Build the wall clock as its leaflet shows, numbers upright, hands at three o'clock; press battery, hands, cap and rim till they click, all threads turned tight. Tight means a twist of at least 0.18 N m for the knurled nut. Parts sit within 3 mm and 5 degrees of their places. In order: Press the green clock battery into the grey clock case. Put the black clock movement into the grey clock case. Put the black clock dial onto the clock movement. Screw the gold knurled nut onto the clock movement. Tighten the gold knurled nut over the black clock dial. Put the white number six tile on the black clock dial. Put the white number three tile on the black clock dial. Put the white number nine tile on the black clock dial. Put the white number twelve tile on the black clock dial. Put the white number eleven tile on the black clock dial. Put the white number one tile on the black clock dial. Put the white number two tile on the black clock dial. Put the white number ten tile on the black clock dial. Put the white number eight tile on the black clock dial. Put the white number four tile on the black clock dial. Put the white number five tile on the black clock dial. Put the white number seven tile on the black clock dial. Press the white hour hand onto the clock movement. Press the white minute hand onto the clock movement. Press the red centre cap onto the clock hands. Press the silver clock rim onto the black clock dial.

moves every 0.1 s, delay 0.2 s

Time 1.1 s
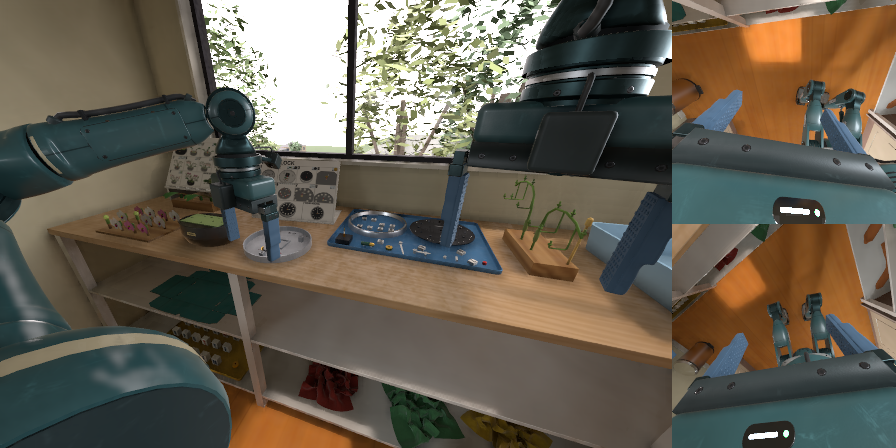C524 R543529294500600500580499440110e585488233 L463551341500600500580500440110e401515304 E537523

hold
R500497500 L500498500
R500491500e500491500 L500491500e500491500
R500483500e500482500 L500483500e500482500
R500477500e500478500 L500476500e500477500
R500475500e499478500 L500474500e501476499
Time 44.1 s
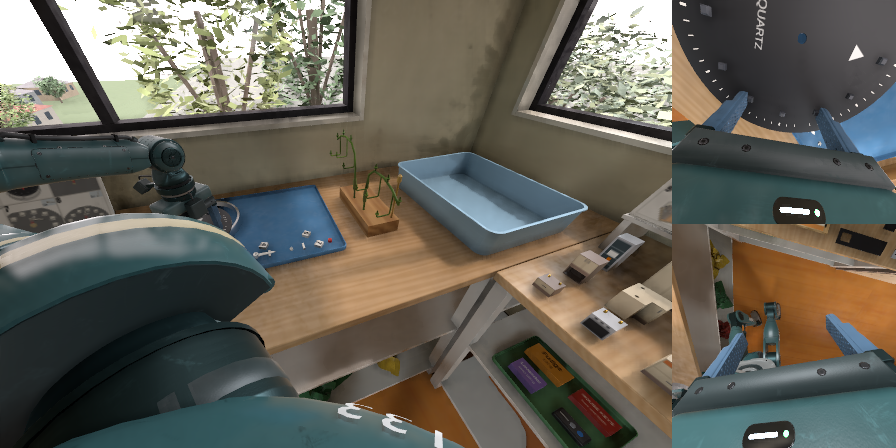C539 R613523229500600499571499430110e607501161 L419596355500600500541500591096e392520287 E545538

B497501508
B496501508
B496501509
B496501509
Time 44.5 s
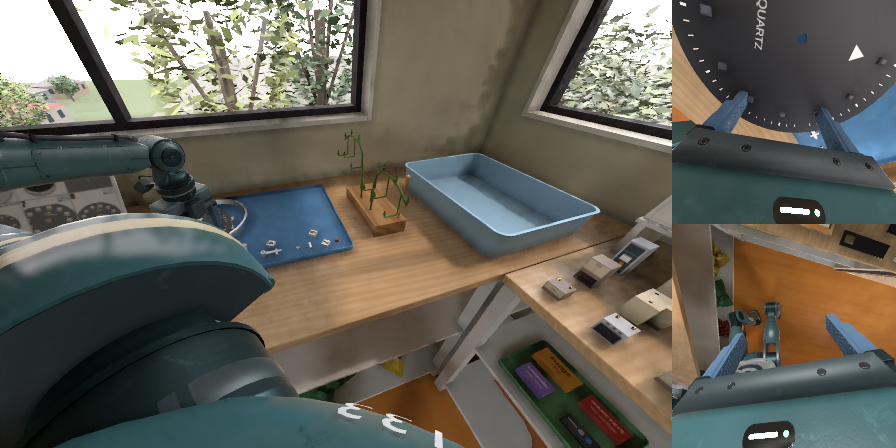C539 R613523229500600499571499430110e607501161 L419596354500600500541500591096e392520287 E545538

B497501509
B497501509
B496502509
B496502509
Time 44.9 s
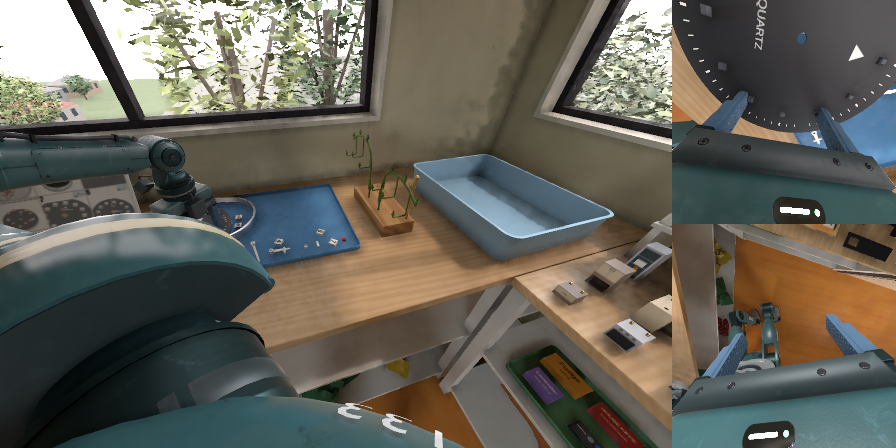C539 R613523229500600499571499430110e607501161 L419596354500600500541500591096e392520287 E545538

B496501509
B496501509
B496501508
B497501508
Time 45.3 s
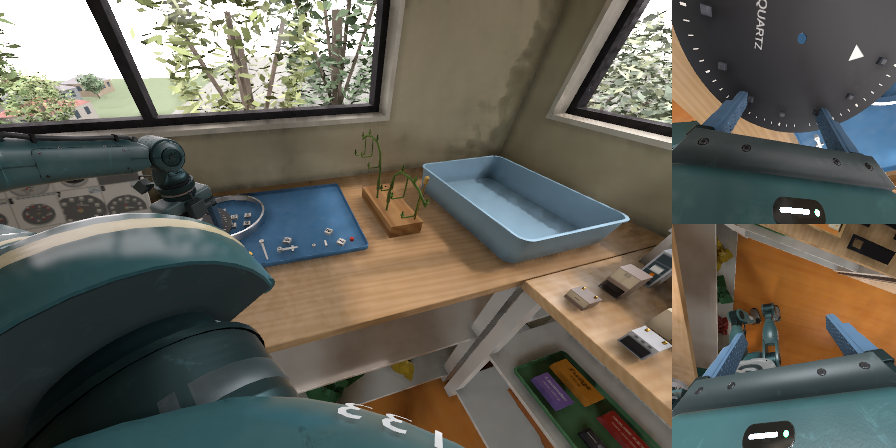C539 R613523229500600499571499430110e607501161 L419596354500600500541500591096e392520287 E545538

B497501508
B497501508
B497501508
B497501508
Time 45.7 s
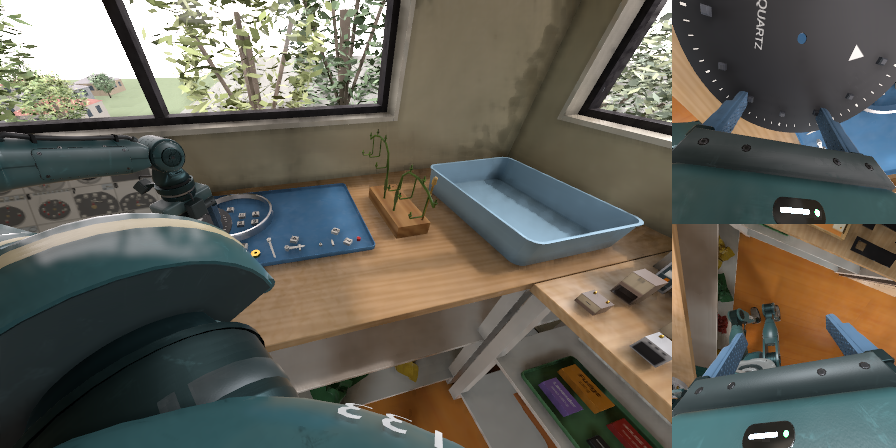C539 R613523229500600499571499430110e607501161 L419596354500600500541500591096e392520287 E545538

B497501507
B497501506
B497501506
B497501506
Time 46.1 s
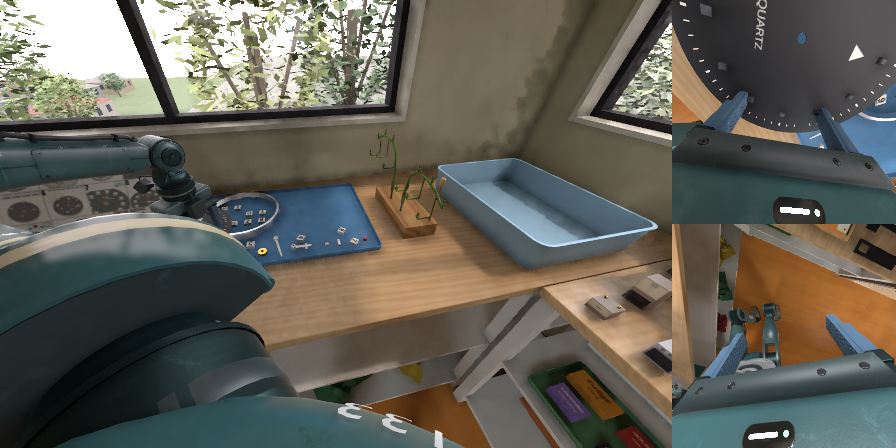C539 R613523229500600499571499430110e607501161 L419596354500600500541500591096e392520287 E545538

B498501506
B498501505
B498501504
B498500503
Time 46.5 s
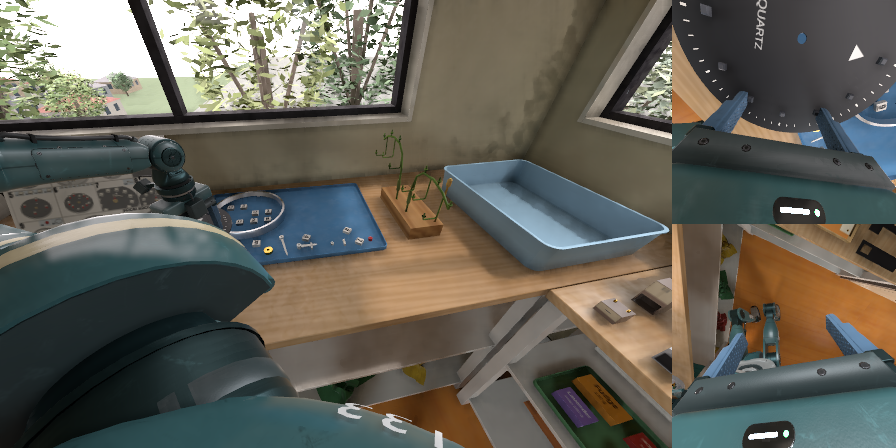C539 R613523229500600499571499430110e607501161 L419596355500600500541500591096e392520287 E545538

B499500503
B499500503
hold
B500500501
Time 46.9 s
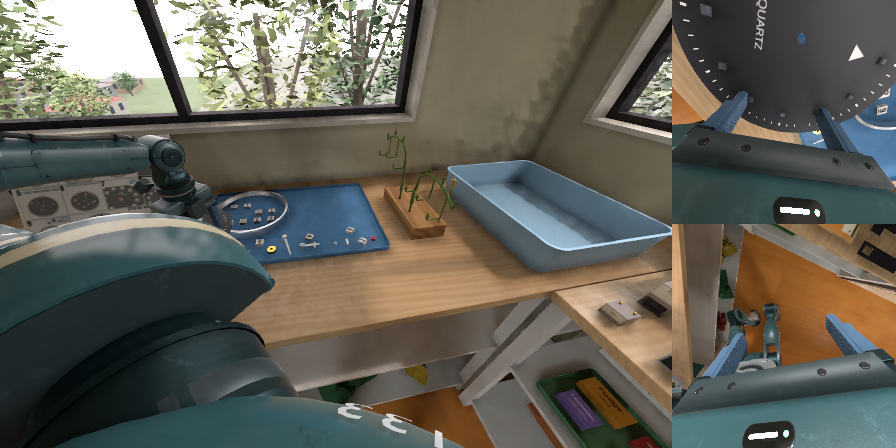C539 R613523229500600499571499430110e607501162 L419596355500600500541500591096e392520287 E545538

hold
B498501505
B492503517
B485505535
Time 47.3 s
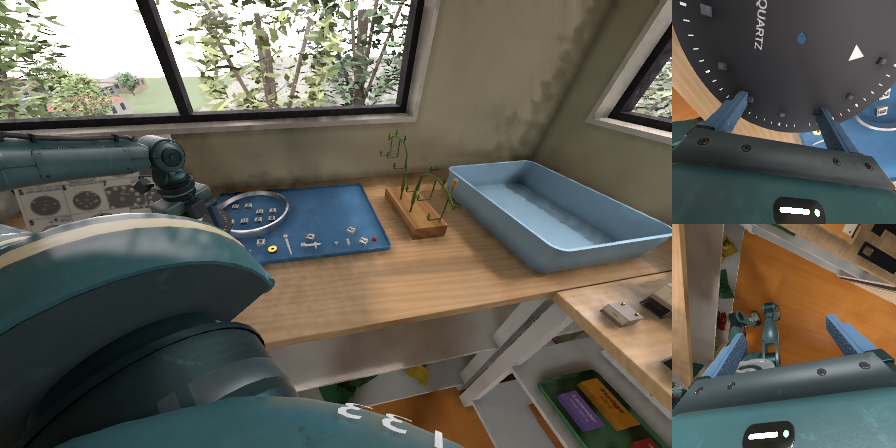C539 R613523229500600499571499430110e607501162 L419596354500600500541500591096e391520287 E545538

B479506549
B477506554
B479506548
B486504534
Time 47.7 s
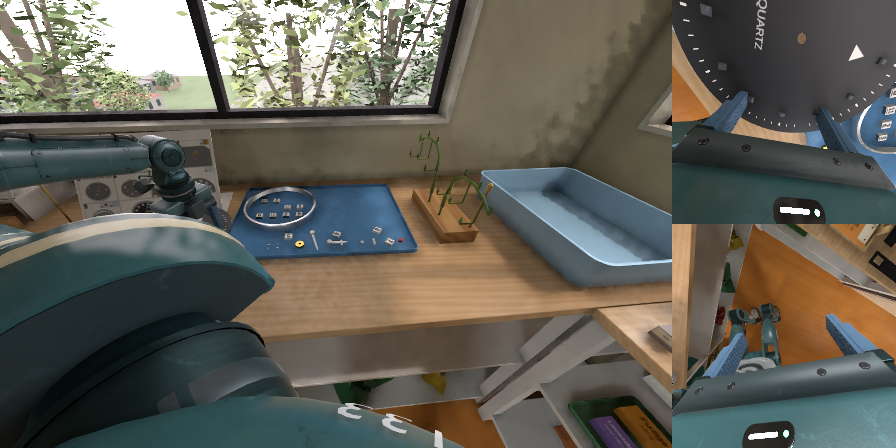C539 R613523229500600499571499430110e607501160 L419596354500600500541500591096e394520290 E545538

B494502515
hold
hold
hold
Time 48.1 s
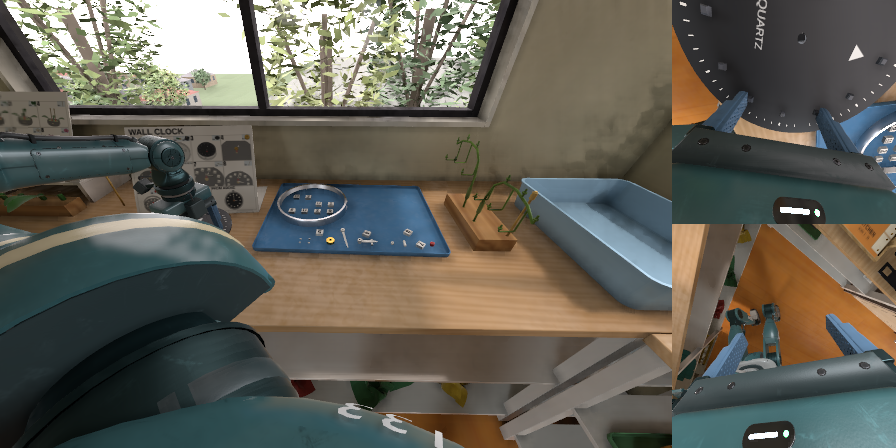C539 R613523229501600499571499430110e607501162 L419596355501600500541500591096e392520287 E545538

hold
hold
hold
L492497504500491502500
L484497508501481503500
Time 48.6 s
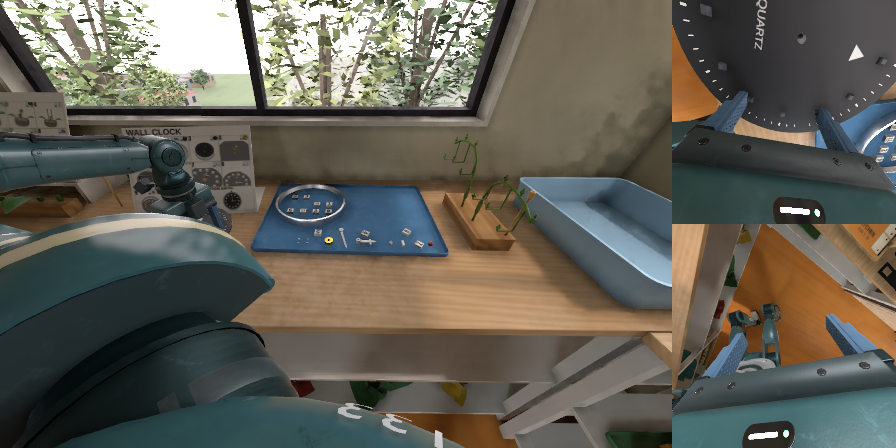C539 R613523229500600499571499430110e607501162 L419596354500600500541500591096e391520287 E545538

L484507508501477503500
L488518506501479503500
L493520504501487503500
L498515501
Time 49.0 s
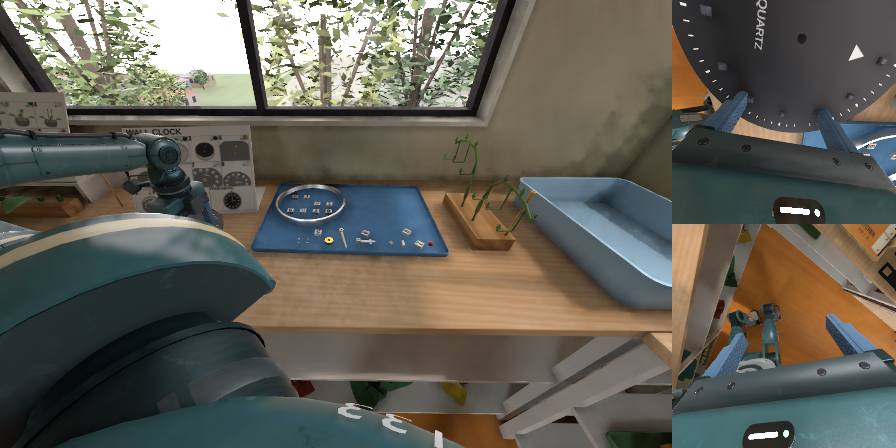C539 R613523229500600499571499430110e607501162 L414596357497600500520501598096e392519288 E545538

L500507500
hold
hold
hold
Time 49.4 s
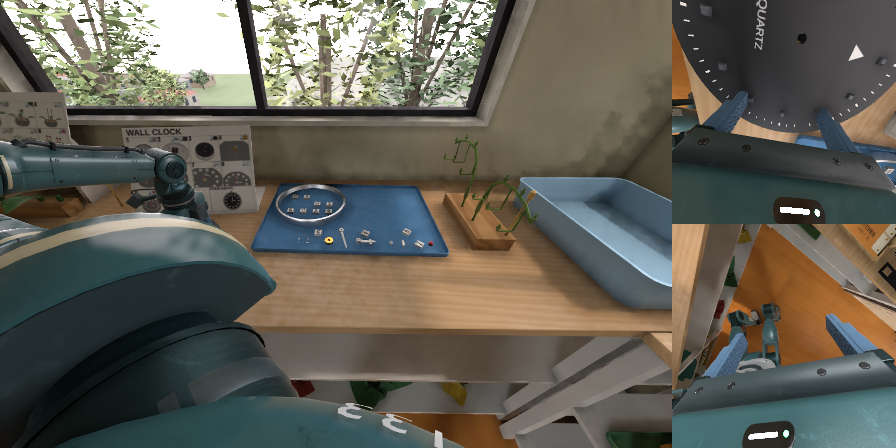C539 R613523229500600499571499430110e607501162 L412603358495600500508500600096e393520291 E545538

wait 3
L500500500500499499500
L501500500499499498500
L502501500499499498500
L502504500
L500505500
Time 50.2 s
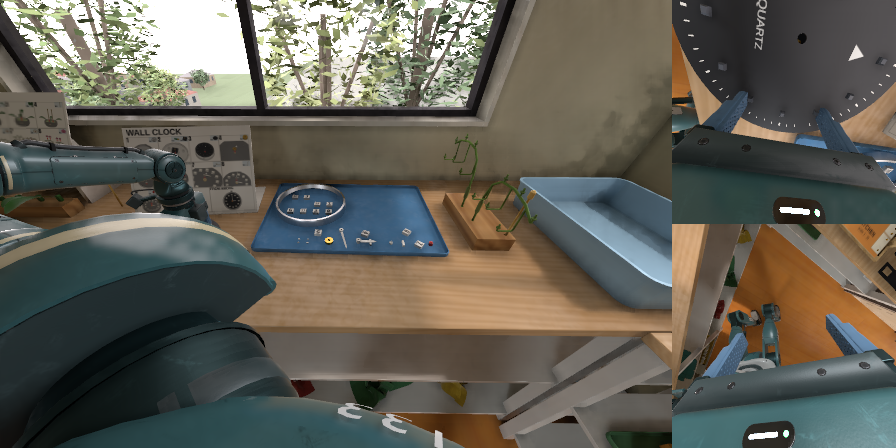C539 R613523229500600499571499430110e607501162 L413603358497600500508501600096e392520291 E545538

L499505500
L500505500
L500505500
L500505500
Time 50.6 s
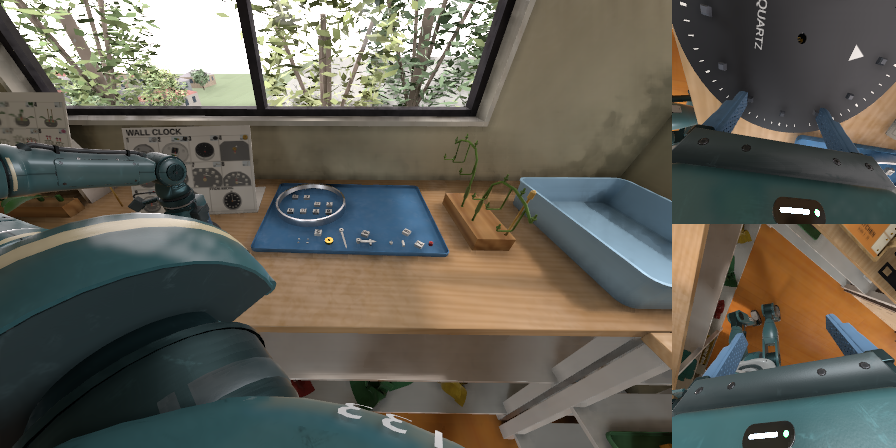C539 R613523229500600499571499430110e607501162 L413605358498600499507501600096e392521292 E545538

L500505500
L500505500
L499505500
L500505500
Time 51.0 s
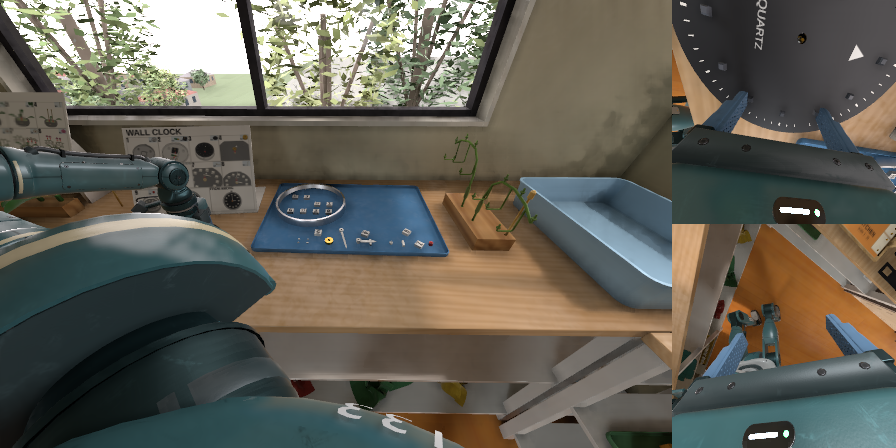C539 R613523229500600499571499430110e607501162 L413608358498600499507501600096e393522293 E545538

L500505500
L500505500
L500505500
L500499500
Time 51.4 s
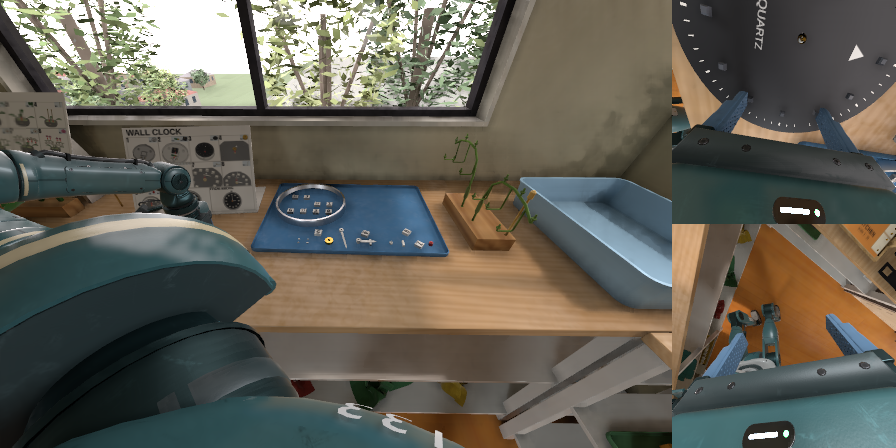C539 R613523229500600499571499430110e607501162 L413611358498600499507501600096e393522294 E545538

hold
hold
hold
hold
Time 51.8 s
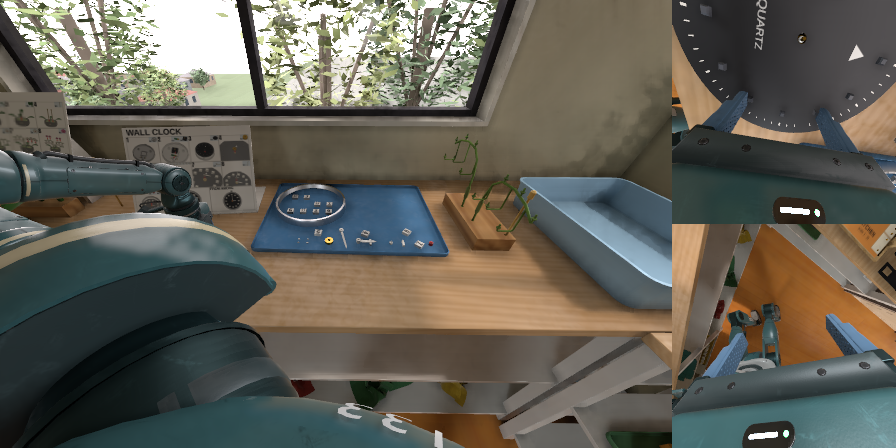C539 R613523229500600499571499430110e607501162 L413611358498600499507501600096e393522294 E545538

hold
L500498500
hold
hold
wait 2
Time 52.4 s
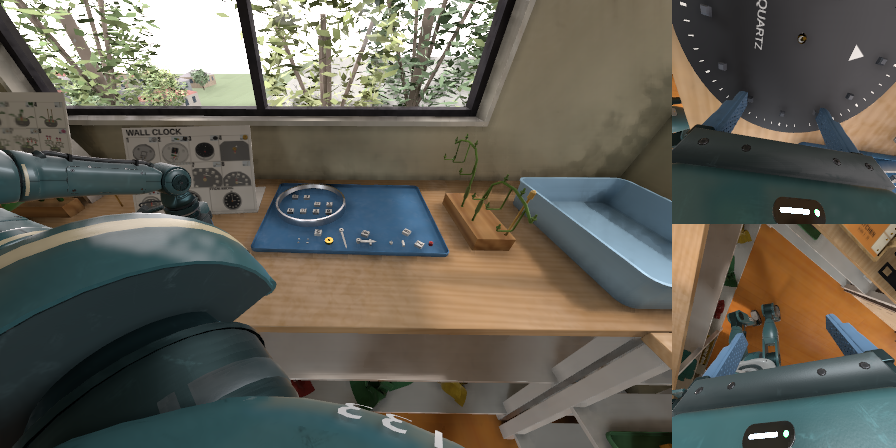C539 R613523229500600499571499430110e607501162 L413611358498600499507501600096e393522294 E545538

L500500499
L500503499
L500505500
L500505500
L500505500
L499505500
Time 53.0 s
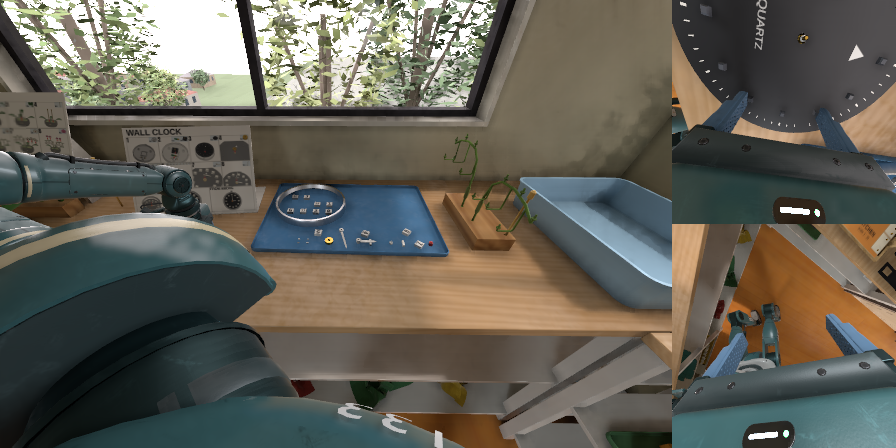C539 R613523229500600499571499430110e607501162 L413612358498600499507501600096e393522294 E545538

L499505500
L500505500
L500503500
L500499500
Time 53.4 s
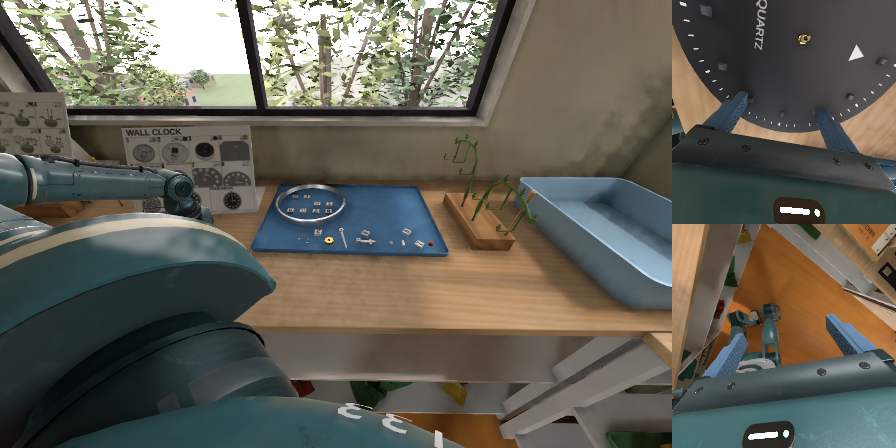C539 R613523229500600499571499430110e607501162 L413615358498600499507501600096e393523295 E545538

hold
hold
hold
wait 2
L500500500500500500510
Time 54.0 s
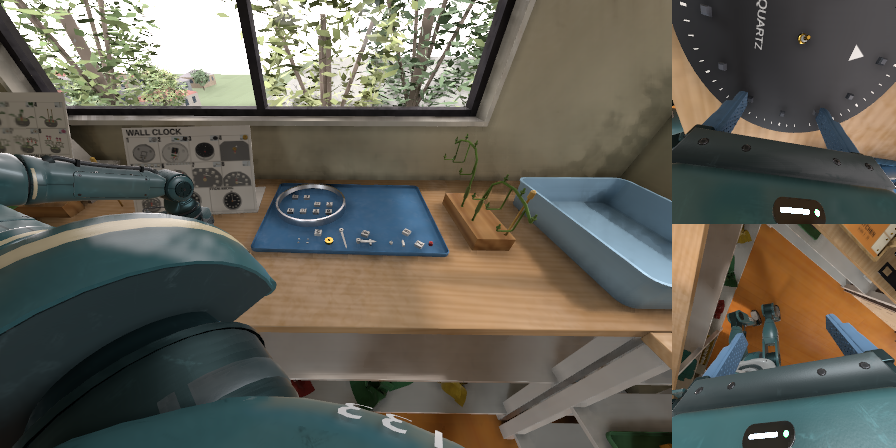C539 R613523229500600499571499430110e607501162 L413614358498600499507501600096e393523295 E545538

hold
hold
hold
hold
hold
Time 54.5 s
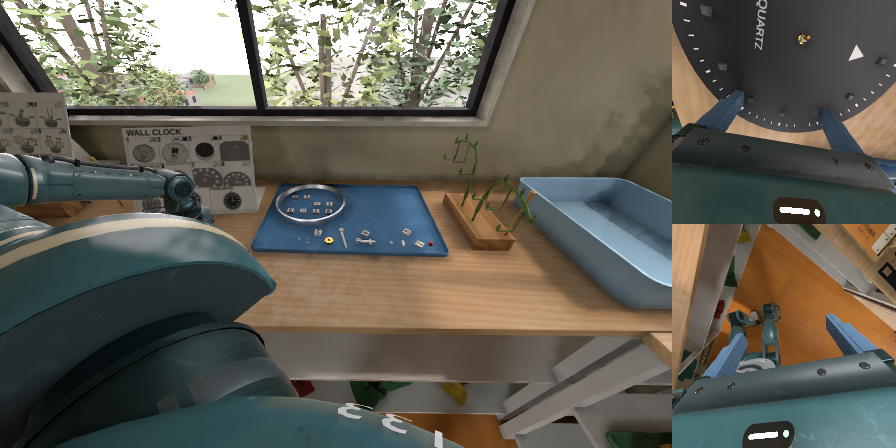C539 R613523229500600499571499430110e607501162 L413614358498600499507501600106e393523295 E545538

L500489500
L503478500500500500460
L514470503500502500460
L529469507500505500460
L543478511499508500460
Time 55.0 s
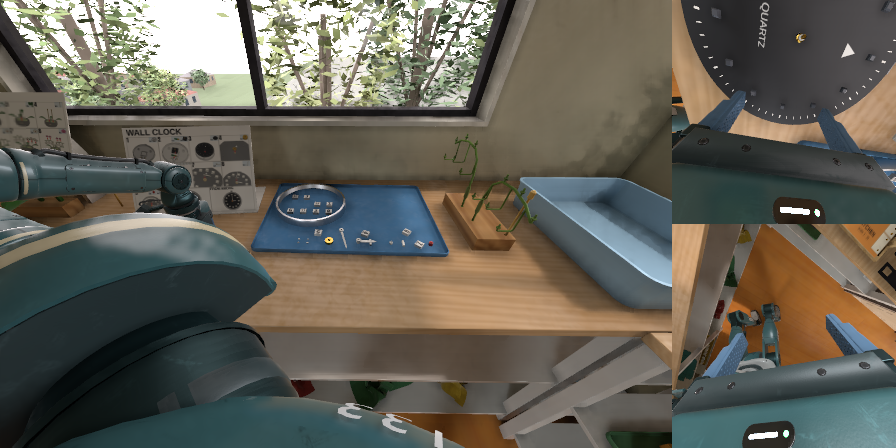C539 R613523229500600499571499430110e607501162 L414608358498600499507501600098e393521294 E545538

L552488514499509499460
L555496515500510499460e511517534
L557499515500511499500
L557500516500511500500
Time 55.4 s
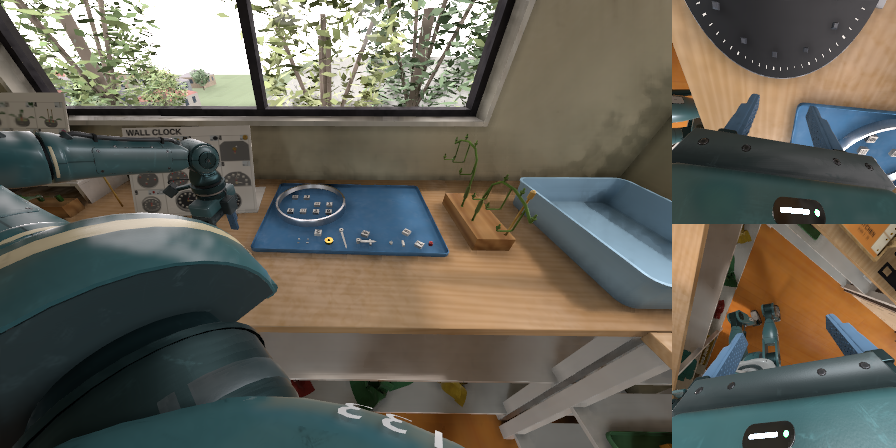C539 R613523229500600499571499430110e607501162 L433600363499600499519501598062e395522300 E545538

L556501516500511500500
L556501515500511499500
L555501515500511499500
L556501515501511499500
